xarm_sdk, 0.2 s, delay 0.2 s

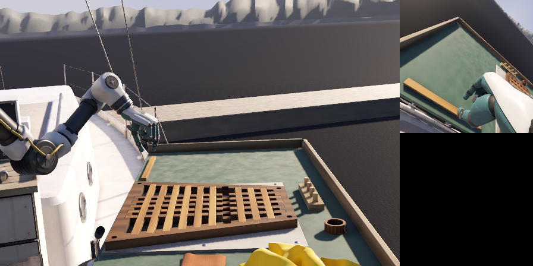R 528 -377 74, 0 -1 -100, 44 -90 1, 10, tips 15 29 124, 15 64 125, 7 44 74, -10 40 66, -21 39 60. Base. Camera -742 -1253 448, 86 47 -21, 47 -88 -5
arm.set_servo_cartesian([528.3, -376.8, 74.0, 179.5, 0.4, 25.9])
arm.set_gripper_position(87)
arm.move_thumb(15.2, 29.3, 124.3)
arm.move_index(15.0, 64.5, 125.5)
arm.move_middle(6.6, 43.8, 74.2)
arm.move_ring(-10.0, 40.4, 66.2)
arm.move_little(-21.5, 39.1, 59.7)
base.move(0.0, 0.0, 0.0)

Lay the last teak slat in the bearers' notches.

arm.set_servo_cartesian([526.9, -377.1, 74.5, 179.6, 0.2, 25.9])
arm.set_gripper_position(83)
arm.move_thumb(15.3, 28.5, 124.2)
arm.move_index(14.6, 64.2, 125.4)
arm.move_middle(6.4, 43.3, 73.6)
arm.move_ring(-10.1, 40.2, 65.8)
arm.move_little(-21.2, 39.1, 59.8)
base.move(-0.6, 0.0, -0.1)
